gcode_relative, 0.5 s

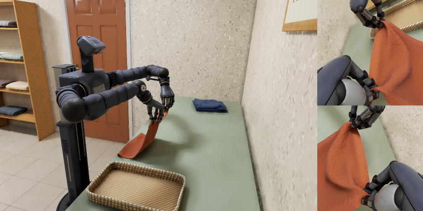R 499 -112 244, 0 -1 -100, 61 79 0, 2, tips 15 37 126, 21 53 127, 4 54 126, -12 46 122, -28 49 109. L 503 93 246, 0 0 -100, -48 88 0, 0, tips 16 -38 125, 21 -51 126, 5 -51 125, -12 -47 122, -28 -49 109. Base. Camera 796 -1121 691, -25 91 -33, 96 27 2

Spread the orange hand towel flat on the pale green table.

T1 G91 G1 X-14.2 Y0.0 Z-0.3 A0.0 B0.0 C0.0 S0.0
T2 G91 G1 X-13.4 Y0.5 Z0.3
M100 (base) 15.2 0.0 0.0
